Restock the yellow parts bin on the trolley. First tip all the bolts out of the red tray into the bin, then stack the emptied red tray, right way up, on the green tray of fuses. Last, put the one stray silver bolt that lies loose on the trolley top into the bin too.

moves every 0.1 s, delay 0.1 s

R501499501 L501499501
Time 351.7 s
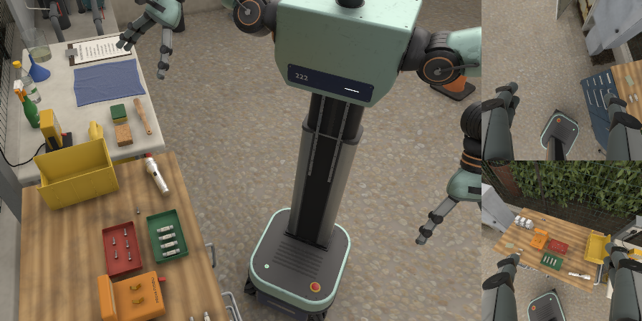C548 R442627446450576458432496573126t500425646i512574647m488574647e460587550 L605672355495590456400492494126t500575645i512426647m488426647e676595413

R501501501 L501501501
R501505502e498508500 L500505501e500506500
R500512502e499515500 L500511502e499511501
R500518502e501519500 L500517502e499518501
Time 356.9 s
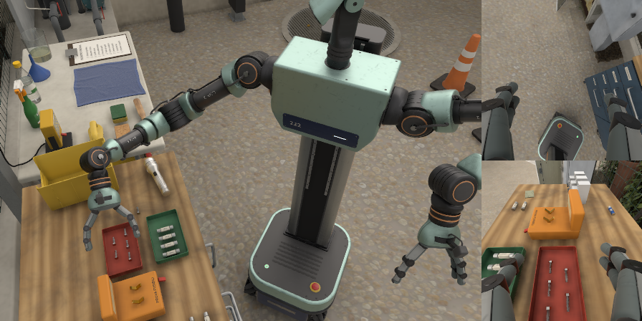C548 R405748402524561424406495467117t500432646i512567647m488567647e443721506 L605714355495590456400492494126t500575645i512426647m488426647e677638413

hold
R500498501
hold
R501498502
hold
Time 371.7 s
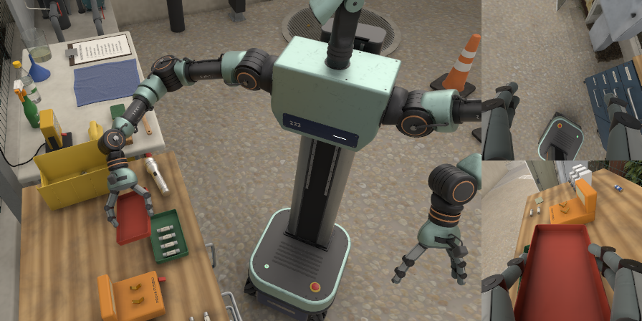C548 R418747419527558424404516478091t500443646i512548646m488554647e438697533 L605714355496590456400492494126t500575645i512426647m488426647e676637413

R523509495494492514500
R513504498496496508500
hold
hold
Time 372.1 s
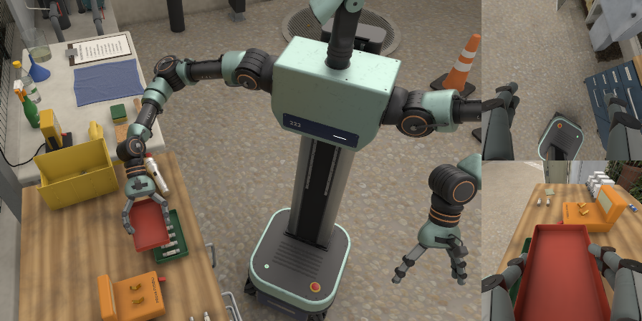C548 R428751416523558422406493466091t500443646i512548646m488554647e439699535 L605714355495590456400492494126t500575645i512426647m488426647e676637413

hold
R512501501500500499500
R524504500
R529511500
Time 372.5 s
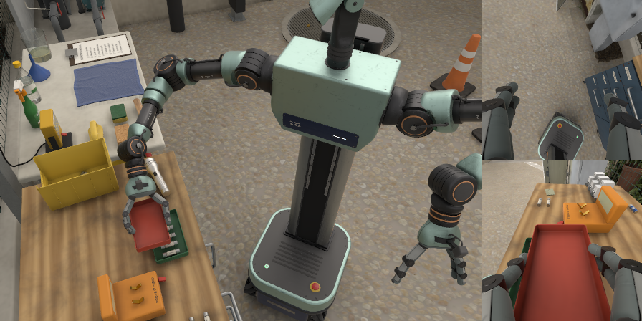C548 R429752416524558422406493466091t500443646i512548646m488554647e439699535 L605714355496590456400492494126t500575645i512426647m488426647e676637413

R526516499
R517519500
R508516500
R502509501
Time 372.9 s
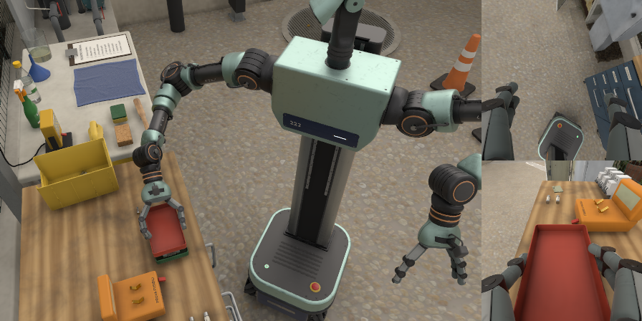C548 R440758415524558422406493466091t500443646i512548646m488554647e444708537 L605714355495590456400492494126t500575645i512426647m488426647e677638413

R501503501
hold
hold
hold
R500500501
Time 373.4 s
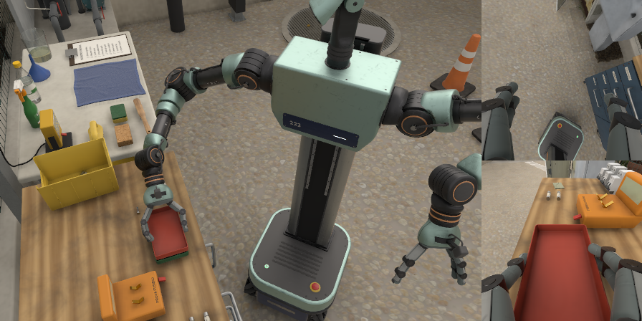C548 R440761415524558422406493466091t500443646i512548646m488554647e447712537 L605714355495590456400492494126t500575645i512426647m488426647e676637413

R500502501
R500504501
R500504501
R501499501
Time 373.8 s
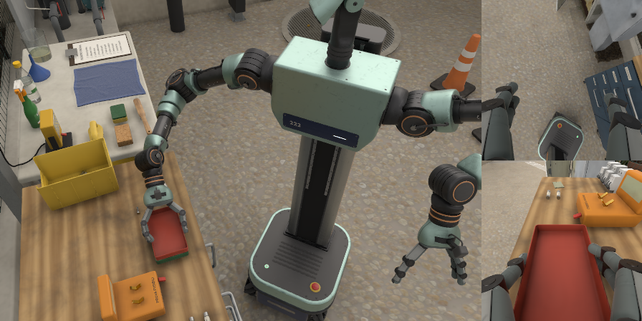C548 R440762415524557422406493466091t500443646i512548646m488554647e447714536 L605714355495590456400492494126t500575645i512426647m488426647e676637413

R500499501500500500500
hold
R500499501
hold
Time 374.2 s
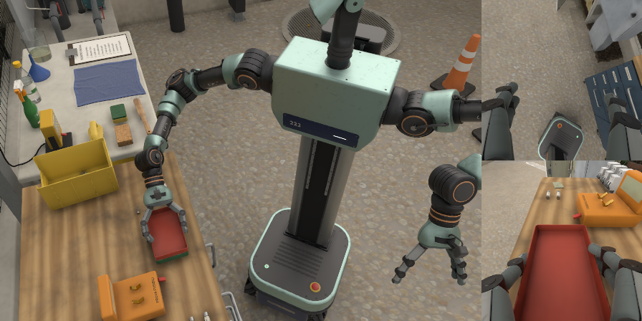C548 R440762415524557422406493466091t500443646i512548646m488554647e447714536 L605714355495590456400492494126t500575645i512426647m488426647e676637413

hold
Rt500515501m500485500
Rt500513502i500495501
Rt500505503i500501502m500495502
Rt500492502i500516502m500508502
Rt500485500i500520501m500513501
Rt500485499i500522498m500516499
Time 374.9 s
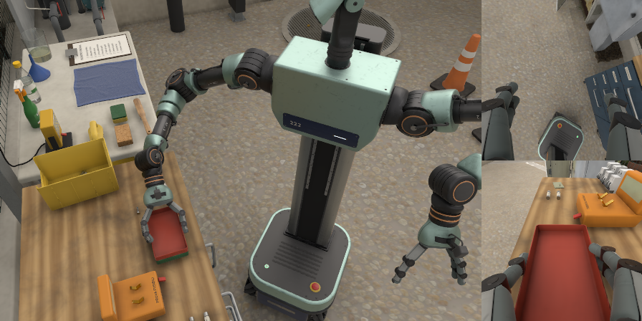C548 R440762416524557422406493466095t500442648i512552648m488557648e447713537 L605714355495590456400492495126t500575645i512426647m488426647e676637413

Rt500489498
Rt500497499i500507498m500507499
Rt500497499
Rt500499499i500499500m500499500
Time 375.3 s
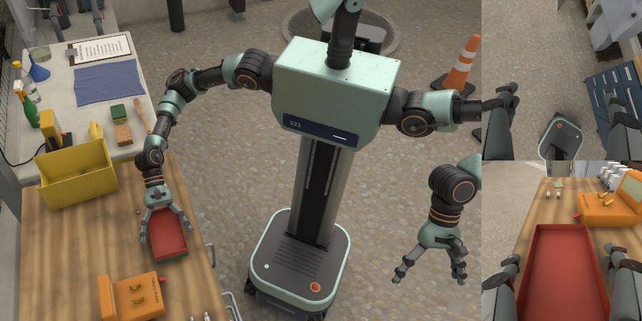C548 R440762415524557422406493466126t500426646i512573647m488573647e447713537 L605714355495590456400492494126t500575645i512426647m488426647e676637413

R500491503502500501500t500508499i500490500m500490500
R498478506505500503500t500512500i500488500m500488500
R497472507507500504500t500511500i500489500m500490500
R495478507510499503500t500509500i500489500m500490500
